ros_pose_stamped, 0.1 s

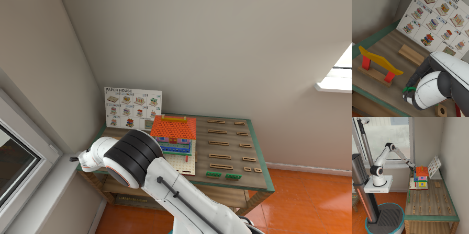R 440 598 787, -2 8 -100, 100 0 -2, 0, tips 21 52 176, 23 80 178, 9 61 98, -14 57 87, -30 57 78. Base. Camera 22 168 1615, 71 8 -70, 11 -99 0
pose: {position: {x: 0.4402, y: 0.5975, z: 0.7867}, orientation: {x: -0.705, y: -0.708, z: -0.023, w: 0.035}}
gripper: {position: 0.0000}
thumb: {thumb_x: 0.0213, thumb_y: 0.0519, thumb_z: 0.1762}
index: {index_x: 0.0230, index_y: 0.0800, index_z: 0.1779}
middle: {middle_x: 0.0092, middle_y: 0.0613, middle_z: 0.0976}
ring: {ring_x: -0.0138, ring_y: 0.0569, ring_z: 0.0872}
little: {little_x: -0.0297, little_y: 0.0567, little_z: 0.0784}
base: {forward: 0.0000, left: 0.0000, turn_left: 0.000}

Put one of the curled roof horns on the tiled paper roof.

pose: {position: {x: 0.4400, y: 0.5975, z: 0.7868}, orientation: {x: -0.705, y: -0.708, z: -0.023, w: 0.035}}
thumb: {thumb_x: 0.0224, thumb_y: 0.0631, thumb_z: 0.1732}
index: {index_x: 0.0246, index_y: 0.0700, index_z: 0.1745}
middle: {middle_x: 0.0092, middle_y: 0.0613, middle_z: 0.0938}
ring: {ring_x: -0.0138, ring_y: 0.0579, ring_z: 0.0833}
little: {little_x: -0.0298, little_y: 0.0576, little_z: 0.0755}
